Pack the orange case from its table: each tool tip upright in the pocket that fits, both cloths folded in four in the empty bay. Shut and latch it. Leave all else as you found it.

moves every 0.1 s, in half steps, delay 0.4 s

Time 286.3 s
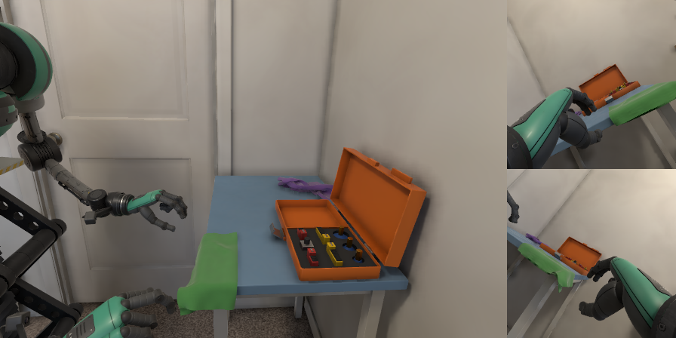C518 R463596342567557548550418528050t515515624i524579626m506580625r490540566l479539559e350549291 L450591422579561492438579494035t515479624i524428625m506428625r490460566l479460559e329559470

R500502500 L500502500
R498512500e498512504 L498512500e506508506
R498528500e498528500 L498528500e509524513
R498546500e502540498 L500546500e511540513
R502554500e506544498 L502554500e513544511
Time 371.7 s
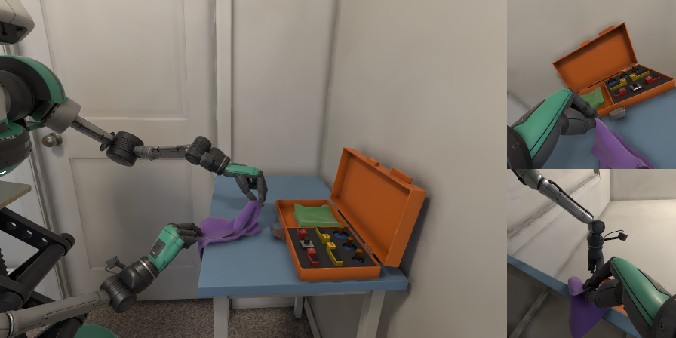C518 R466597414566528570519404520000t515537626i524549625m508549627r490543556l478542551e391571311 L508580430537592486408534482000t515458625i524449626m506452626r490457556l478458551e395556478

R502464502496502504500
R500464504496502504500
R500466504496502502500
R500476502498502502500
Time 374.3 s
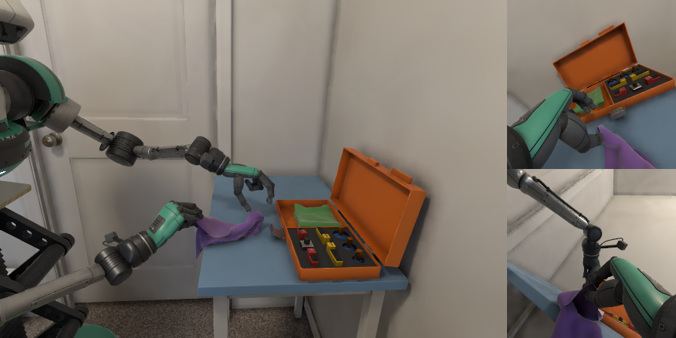C518 R467584415567534566524406524000t515537626i524549625m508549627r490543556l478542551e387571307 L507580430537592486408534482049t515486624i524422625m506422625r490459563l478460557e395556478

L498502500l501501501
L498504500r500501501
L498504500
L496502502
L494500506498500498500
L491496517494502496500
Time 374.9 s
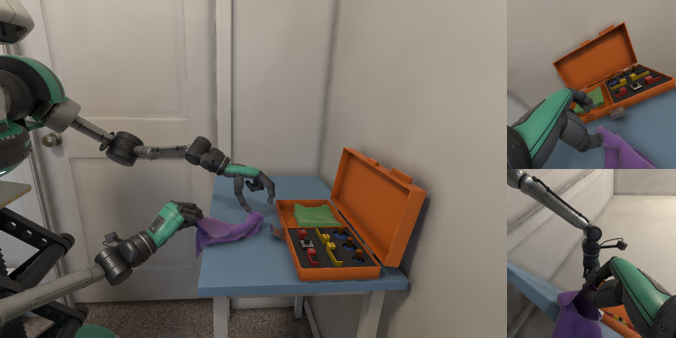C518 R467584415567534566524406524000t515537626i524549625m508549627r490543556l478542551e387571307 L507580430537592486408534482050t515486624i524421625m506421625r490460566l478460559e395556478

L486492527490504497500
L480488539486506495500
L477486545484506493500
L471486546482506493500
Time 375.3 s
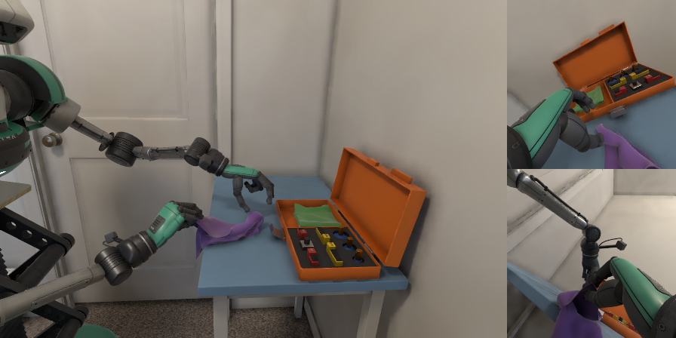C518 R467584415567534566524406524000t515537626i524549625m508549627r490543556l478542551e387571307 L507581431537592485408535482050t515486624i524421625m506421625r490460566l479461560e394556479

L464490540478504495500
L458494533474502498500
L452500527472502500500
L447502525470502500500e441492544
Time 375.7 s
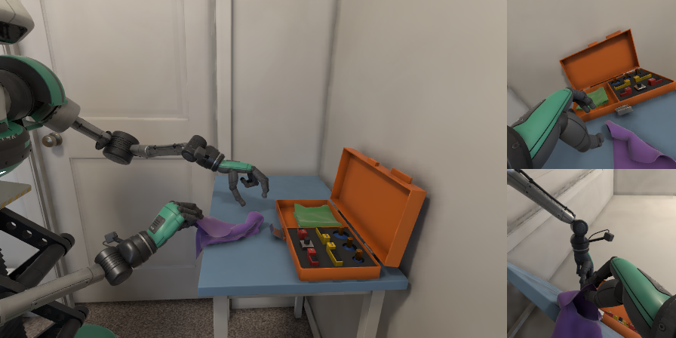C518 R467584415567534566524406524000t515537626i524549625m508549627r490543556l478542551e387571307 L503578438540588475409537482050t515486624i524421625m506421625r490460566l479461560e387557487

L447504523468500500500e440490542
L447504521468500500500
L447504521470502502500
R500498500 L447504521470502500500
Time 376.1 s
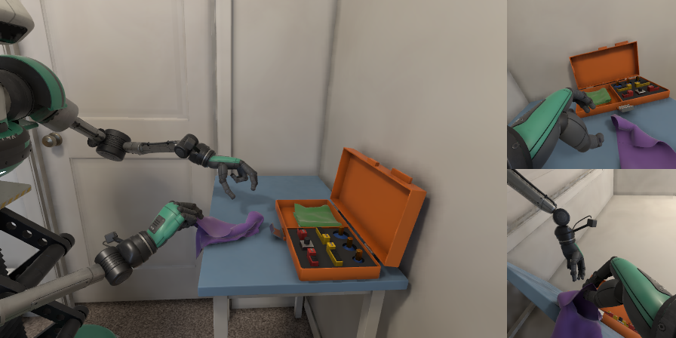C518 R467584415567534566524406524000t515537626i524549625m508549627r490543556l478542551e387571307 L494577445542581459409535478050t515486624i524421625m506421625r490460566l479461560e376557496

L447508517470500500500
L449514511470500500500
L450520503468502498500
L452526497468502498500
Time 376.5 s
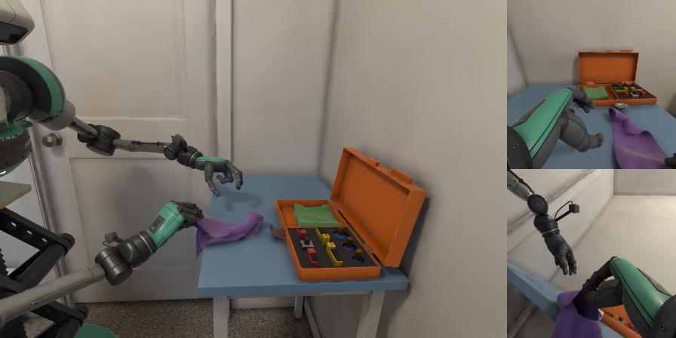C518 R467584415567534566524406524000t515537626i524549625m508549627r490543556l478542551e387571307 L482577449541570441409529471050t515486624i524421625m506421625r490460566l479461560e363555504

L453530491470502498500
L455534489470504496500
L455536489470504496500
L455534489470502498500
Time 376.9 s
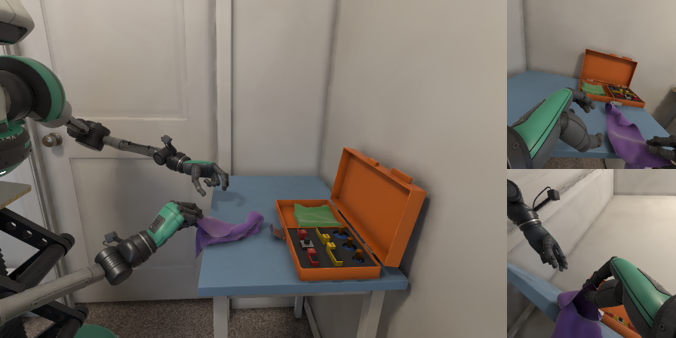C518 R467584415567534566524406524000t515537626i524549625m508549627r490543556l478542551e387571307 L471579450542554427409523465050t515486624i524421625m506421625r490460566l479461560e351552509

L455534487470502498500
L459534486470502496500
L467536484472502496500
L479542481474502498500
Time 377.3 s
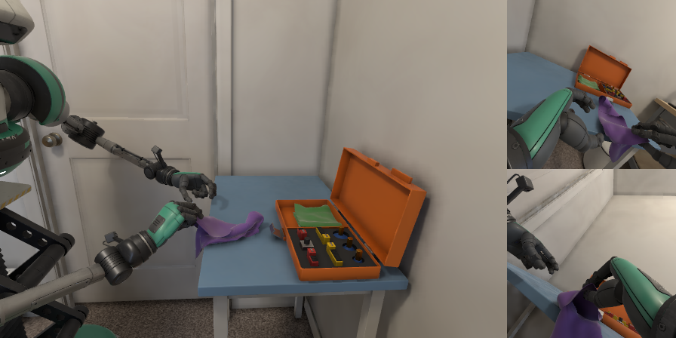C518 R467584415567534566524406524000t515537626i524549625m508549627r490543556l478542551e387571307 L461585448541535416409517462050t515486624i524421625m506421625r490460566l479461560e345550510

L493544478478502497500
L505548476480502497500
L510550473480502499500
L512550473480502499500
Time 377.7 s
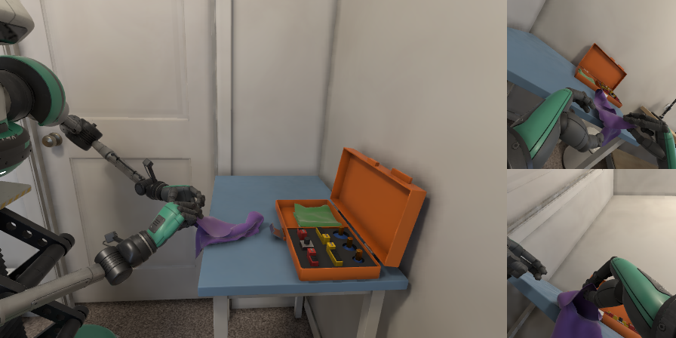C518 R467584415567534566524406524000t515537626i524549625m508549627r490543556l478542551e387571307 L453592445541515410409510460050t515486624i524421625m506421625r490460566l479461560e344552509

L510550473482502497500
L510548473482500497500
L511542477484500499500
L507530484488500501500
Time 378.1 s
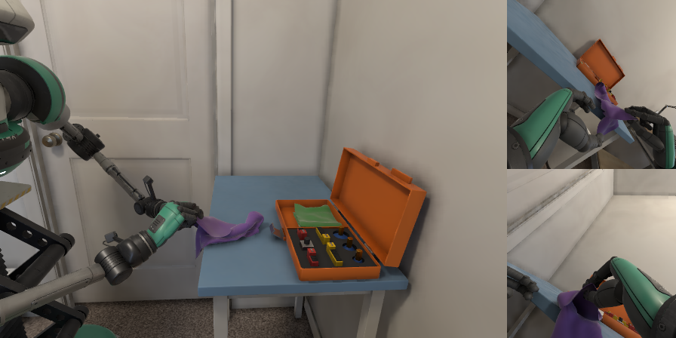C518 R467584415567534566524406524000t515537626i524549625m508549627r490543556l478542551e387571307 L453602440540499408408505460050t515486624i524421625m506421625r490460566l479461560e349560502

L503520490492500500500
L502510494
hold
hold
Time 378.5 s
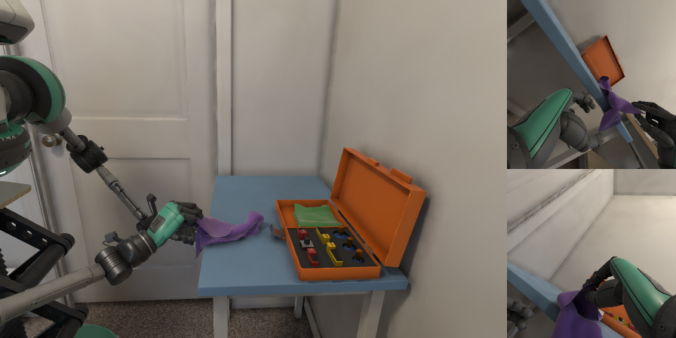C518 R467584415567534566524406524000t515537626i524549625m508549627r490543556l478542551e387571307 L455612435539486409408502461050t515486624i524421625m506421625r490460566l479461560e356568492

Lt500499500
L504500498t500497500i500501500m500501500
L508498492t500493500i500503500m500503500r500500498l500499498
L513498481t500498500i500501500m500501500r501500500l500499500
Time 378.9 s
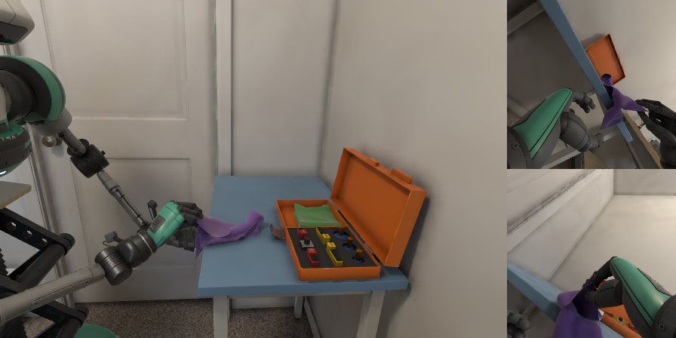C518 R467584415567534566524406524000t515537626i524549625m508549627r490543556l478542551e387571307 L456614433539482409408500461050t515486624i524421625m506421625r490460566l479461560e358570489

L519498475t500495500i500503500m500503500r500500499l500500499
L520498471t500502500i500500501m500500501r500500501l500500501
L518498471i500500501m500500501
L514498469i500499500m500499500
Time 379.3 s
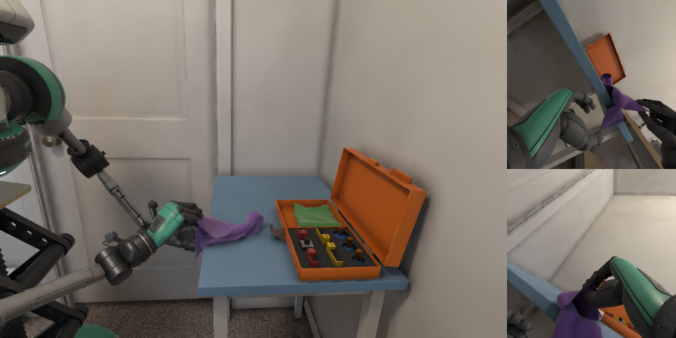C518 R467584415567534566524406524000t515537626i524549625m508549627r490543556l478542551e387571307 L457614432539483409408500461044t515482624i524423625m506422625r490460565l479461559e358571488

L510498471
L506498472
L504496472
L502496474
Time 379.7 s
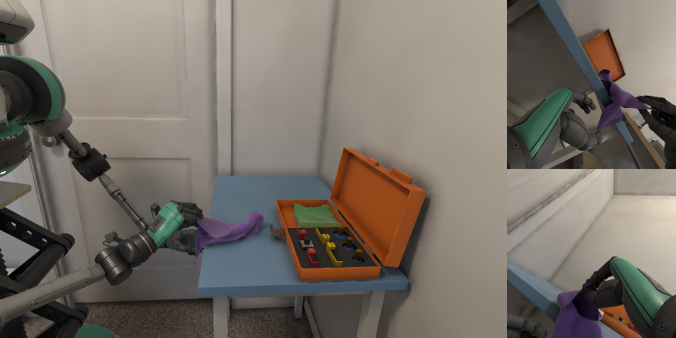C518 R467584415567534566524406524000t515537626i524549625m508549627r490543556l478542551e387571307 L461614426539482409408500461045t515483624i524423626m506423626r490460566l478461559e361572484

L503496476
L501498482
L501498488
hold
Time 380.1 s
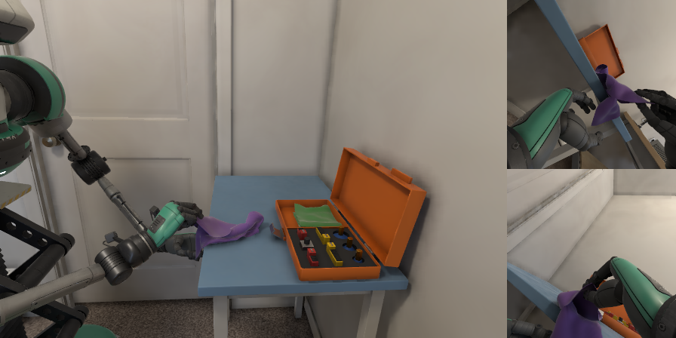C518 R467584415567534566524406524000t515537626i524549625m508549627r490543556l478542551e387571307 L462613420539482409408500461046t515483624i524423625m506423625r490460566l478461560e362574481

hold
hold
Lt500495500i500505500m500505500
hold
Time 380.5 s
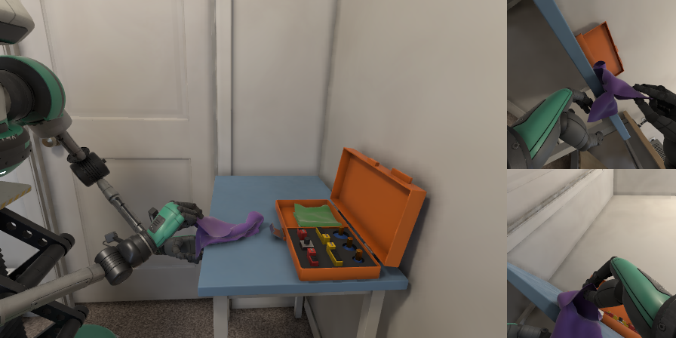C518 R467584415567534566524406524000t515537626i524549625m508549627r490543556l478542551e387571307 L463613416539483409408500461046t515483624i524423625m506423625r490460566l478461560e363575479

Li500505500m500505500
Lt500496500i500505500m500505500
Li500505500m500505500
Lt500497500i500505500m500505500
Lt500497500i500505500m500505500
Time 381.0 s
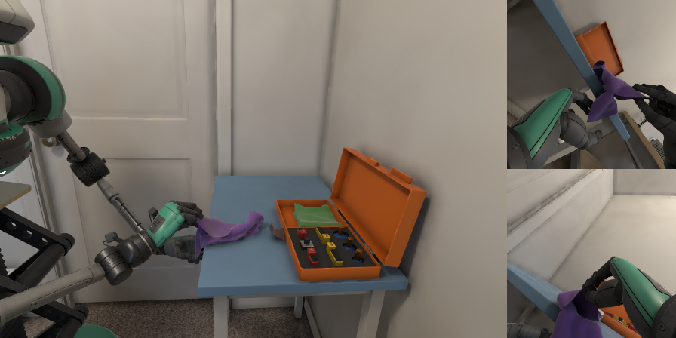C518 R467584415567534566524406524000t515537626i524549625m508549627r490543556l478542551e387571307 L463613416539483409408500461037t515480624i524427625m506427625r490460566l478461560e363575479

Lt500496500i500505500m500505500
Lt500496500i500505500m500505500
Lt500496500i500505500m500505500
Lt500496500i500505500m500505500
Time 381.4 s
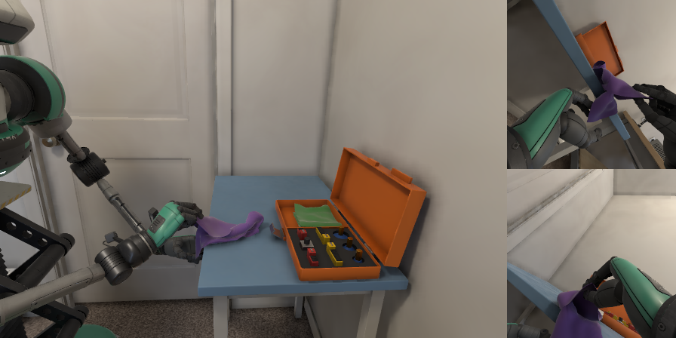C518 R467584415567534566524406524000t515537626i524549625m508549627r490543556l478542551e387571307 L463613416539483409408500461028t515476624i524433625m506433625r490460566l478461560e363575479

Lt500496500i500506500m500505500
Lt500496500i500506500m500505500
Lt500496500i500506500m500505500
Lt500496500i500506500m500505500
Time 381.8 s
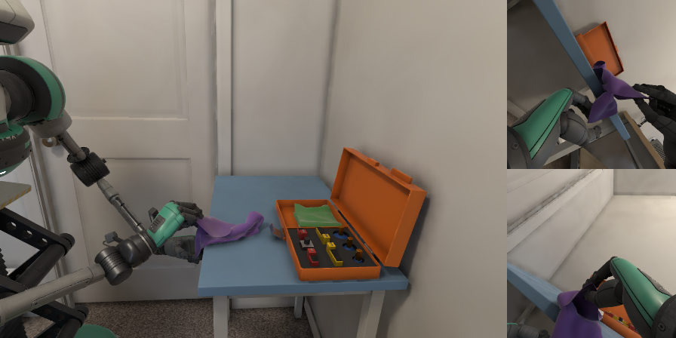C518 R467584415567534566524406524000t515537626i524549625m508549627r490543556l478542551e387571307 L463613416539483409408500461018t515472624i524439626m506439625r490460566l478461560e363575479

Lt499496500i500506499m500506499
Lt499495500i500507499m500506500
Lt500495500m500505500
Lt500494500m500505500
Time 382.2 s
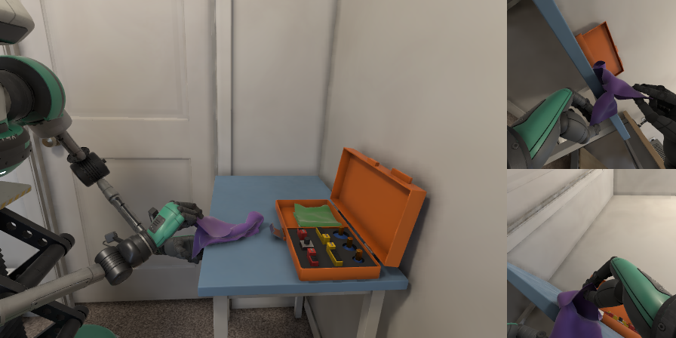C518 R467584415567534566524406524000t515537626i524549625m508549627r490543556l478542551e387571307 L463613416539483409408500461006t516467624i524446626m506445626r490460566l478461560e363575479

Lt500492499
Lt500493498i498502499m500504498
Lt501488496i498505498m499506496r500499498l501500498
Lt502485495i498506498m499508496r500500497
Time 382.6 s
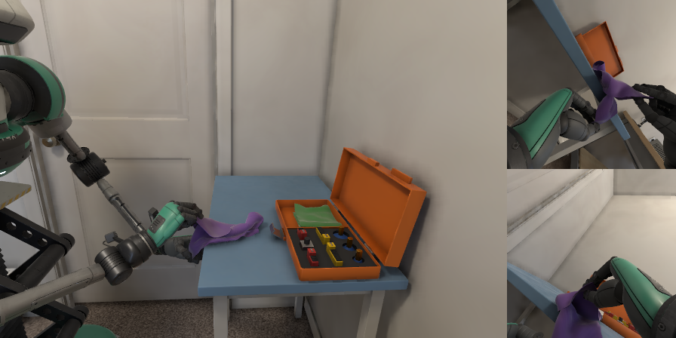C518 R467584415567534566524406524000t515537626i524549625m508549627r490543556l478542551e387571307 L463613416539483409408500461000t515465625i525451625m506450626r490460566l478461560e363575479

Li498506498l501500497
Lr500500497
L500498500r500500497l501500498
L500496500r500500497l500500498
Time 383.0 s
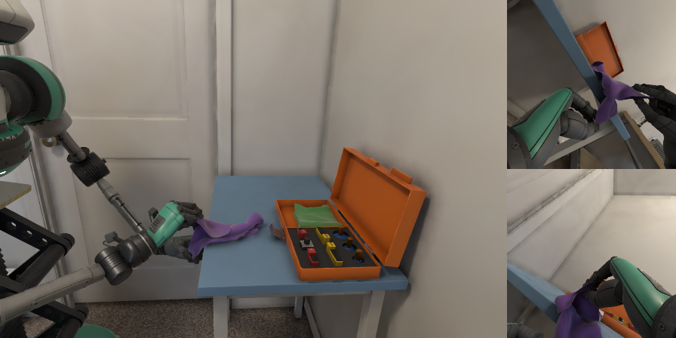C518 R467584415567534566524406524000t515537626i524549625m508549627r490543556l478542551e387571307 L463613416539483409408500461000t514464625i524451625m506451626r490460565l479460559e363575479

L502496500r500500497l500500498
L502496500l500500498
L502496500r500499497l500499498
L502496500l500499498
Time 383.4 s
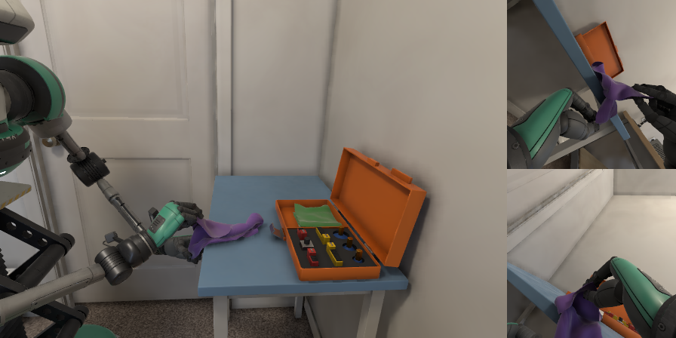C518 R467584415567534566524406524000t515537626i524549625m508549627r490543556l478542551e387571307 L463613416539483409408500461000t514464625i523453625m507452626r490460562l479460556e363575479

L502496500r500499498l500499498
L502496500r500499498
L502496502l500499499
L502496502r499499499l500499499
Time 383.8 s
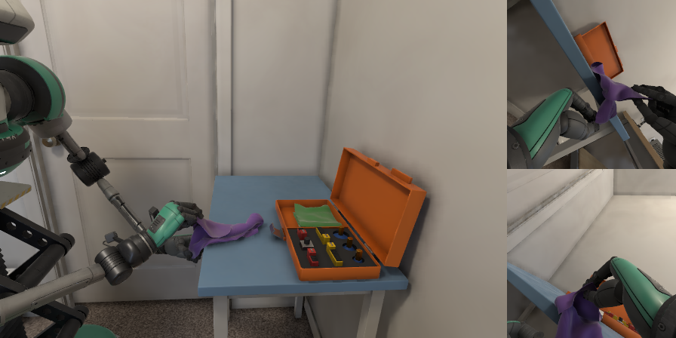C518 R467584415567534566524406524000t515537626i524549625m508549627r490543556l478542551e387571307 L463612416539483409408500461000t514464625i523453625m507452626r490460558l479460553e363575479

L502496500r499498499
L502496500
L502496500
hold
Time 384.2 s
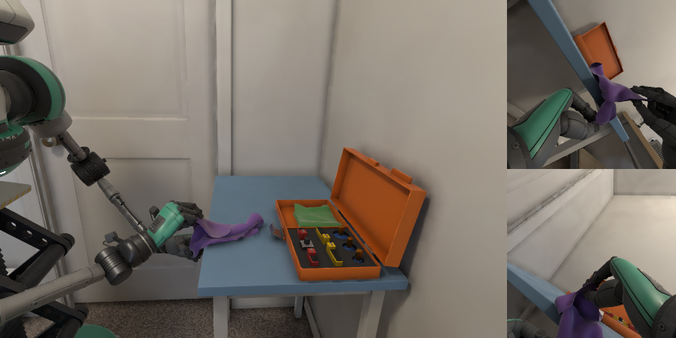C518 R467584415567534566524406524000t515537626i524549625m508549627r490543556l478542551e387571307 L464611416539483409408500461000t514464625i523453625m507452626r490459556l478459551e363575479

L500498500
L500498500
hold
hold
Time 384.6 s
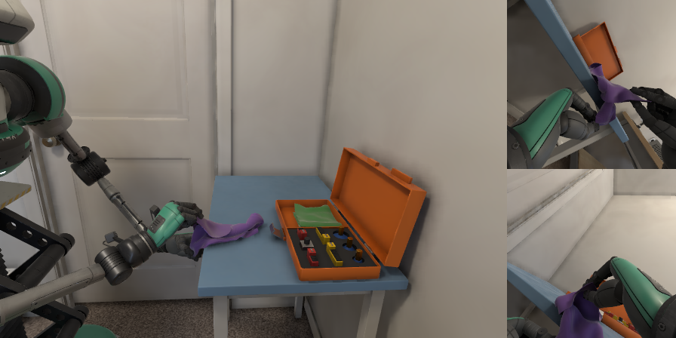C518 R467584415567534566524406524000t515537626i524549625m508549627r490543556l478542551e387571307 L464611416539483409408500461000t514464625i523453625m507452626r490457556l478458551e363574480

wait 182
R500498496498500502500 L498494502502500500500
R499494490498500504500 L496490504506500500500
R499490482498502506500 L492484508510500501500
R499486476498504508500 L489480511514500501500
R500482474499506510500 L487474511516500501500
R500484472499506512500 L487470513518500501500
R498484472499506512500 L489470513518500501500
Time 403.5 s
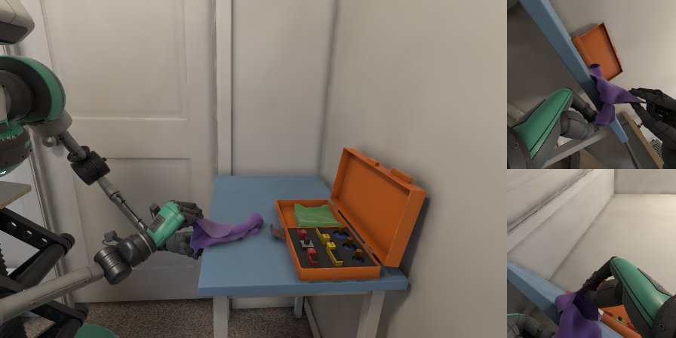C518 R467583414566535566525406524000t515537626i524549625m508549627r490543556l478542551e386571306 L464610417539484409408501461000t514464625i523453625m507452626r490457556l478458551e362574481

R498484472499506512500 L491470511520500503500
R498484474499506514500 L493468510522500503500
R498484474497508516500 L495468512524500501500
R498482474497508514500 L495468512522500501500
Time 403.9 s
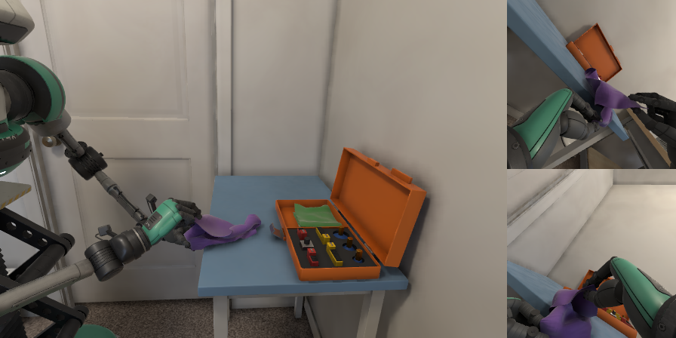C518 R467580408566541563533409524000t515537626i524549625m508549627r490543556l478542551e381571303 L461605419539496408408504461000t514464625i523453625m507452626r490457556l478458551e356571488

R498482474499506514500 L495468510522500503500
R500486472497506514500 L495470510524500503500
R498488472497506516500 L494470508524500503500
R498486474497506516500 L495470510522498501500
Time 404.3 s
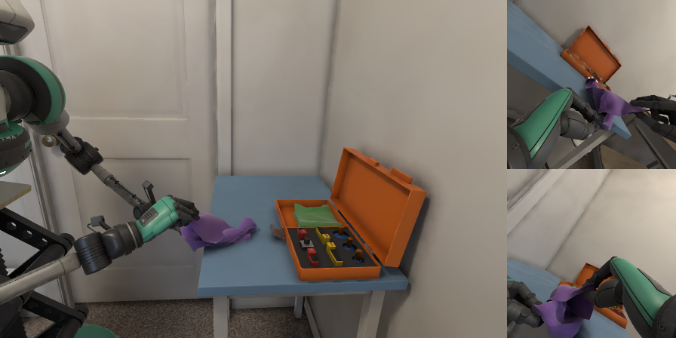C518 R467578402564549559544414524000t515537625i524549625m508549627r490543556l478542551e371574304 L460599421539511409408509462000t514464625i523453625m507452626r490457556l478458551e350569492

R499488478497506514500 L495470510520498501500
R499492484497506510500 L496478508514500501500
R499494488498504506500 L498486504510500501500
hold
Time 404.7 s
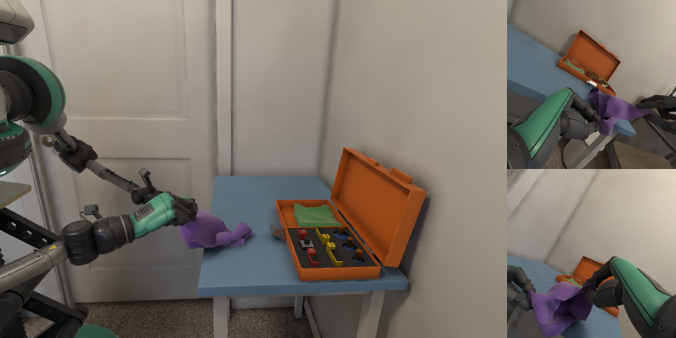C518 R466574397561556556554419523000t515537625i524549625m508549627r490543556l478542551e376567294 L458593423538528412408514464000t514464625i523453625m507452626r490457556l478458551e344568494

R500498498500500502500
hold
L500498500
hold
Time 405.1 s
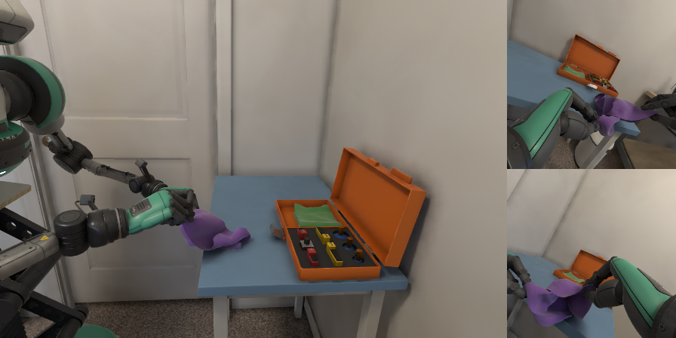C518 R466573393558562553561424522000t515537625i524549625m508549627r490543556l478542551e379561289 L458589425539538416408517465000t514464625i523453625m507452626r490457556l478458551e341569492

hold
hold
R500498500
hold
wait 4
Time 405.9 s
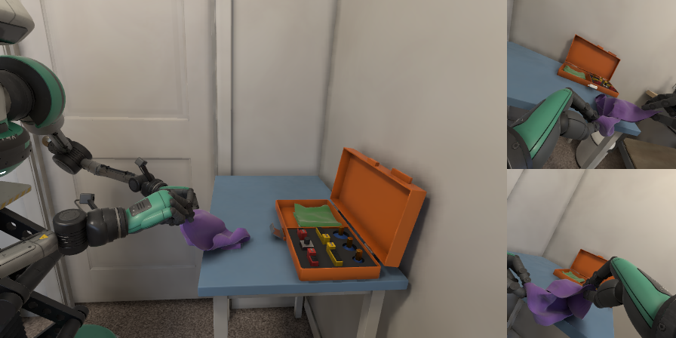C518 R466572393558562553562424522000t515537625i524549625m508549627r490543556l478542551e380560288 L458589425539539416408517465000t514464625i523453625m507452626r490457556l478458551e340569492

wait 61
R500496496500500502500 L500496500504500500500
R500494494500502504500 L500490500508500502500
R497490490498504508500 L498482498512500501500
R497488486499504510500 L498474498516500501500
R497486482497504512500 L498470498518500503500
R495484484497506514500 L498470498520500503500
R497484484497506514500 L498470498522500501500
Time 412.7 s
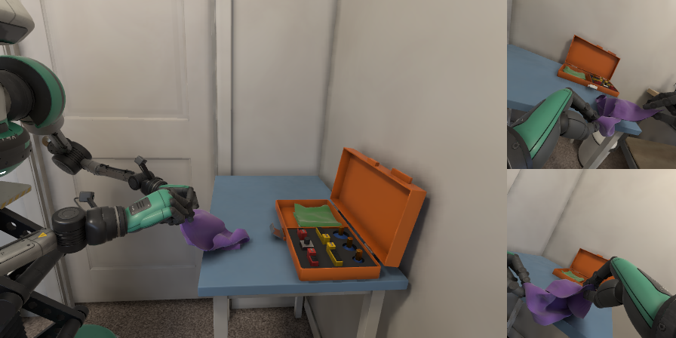C518 R466572392557564552564426521000t515537625i524549625m508549627r490543556l478542551e380559288 L458588425538542418408518466000t514464625i523453625m507452626r490457556l478458551e340569492

R497486482497506514500 L498470500522498501500
R497484482499506514500 L498468498522498503500
R497484482499506514500 L496468496520500503500
R497484482497506512500 L496470496520502503500
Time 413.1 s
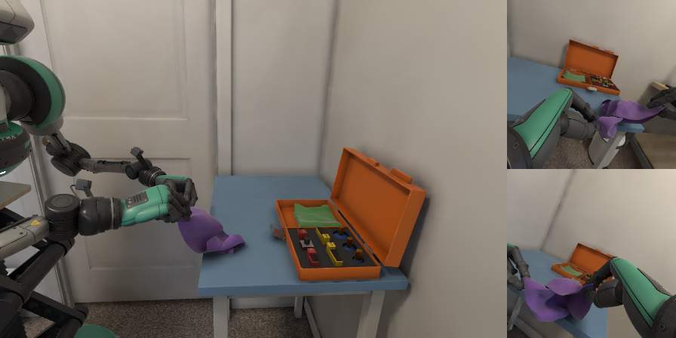C518 R465569388552570549571433520000t515537625i524549625m508549627r490543556l478542551e383554284 L457582425538554425407522469000t514464625i523453625m507452626r490457556l478458551e340570490

R497484484497506512500 L498470496522500503500
R497484484497506514500 L498470496522500501500
R497484484497506514500 L498468494520500501500
R495484484497506514500e511470489 L498466492520500503500
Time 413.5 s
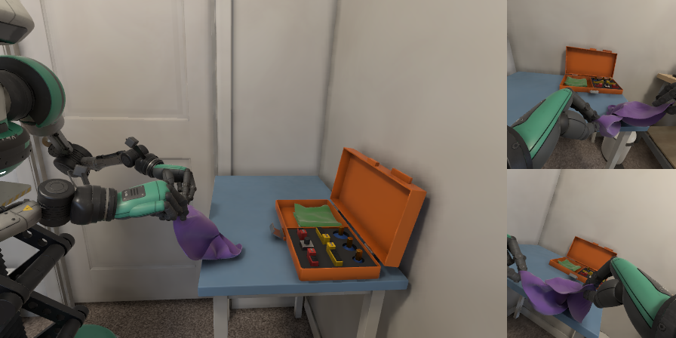C518 R464566384547575546579441517000t515537625i524549625m508549627r490543556l478542551e385548281 L456576425537566435407525472000t514464625i523453625m507452626r490457556l478458551e343571490

R495482484497506514500e509472489 L499464490520500503500
R497482484499506514500 L499462490522500503500
R495482486499506514500 L497462488522500503500
R497482486497506514500 L497462488520500503500
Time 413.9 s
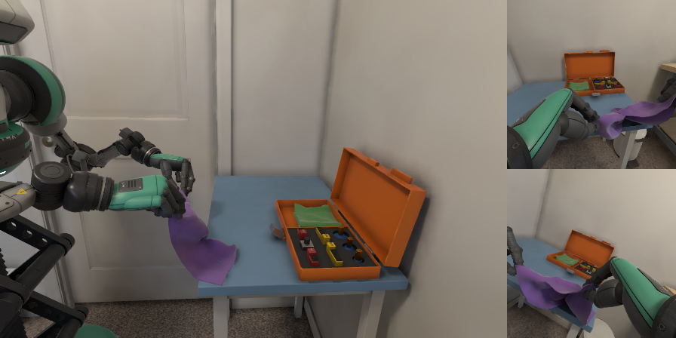C518 R463563381541581542585449515000t515537625i524549625m508549627r490543556l478542551e387543279 L456570425537576446407528476000t514464625i523453625m507452626r490457556l478458551e348571490

R497482486497504514500 L499464490520500503500
R495482486497504512500 L499464490520500503500
R495484486499506512500 L497466490518500501500
R497488490499504510500 L498474492514502501500
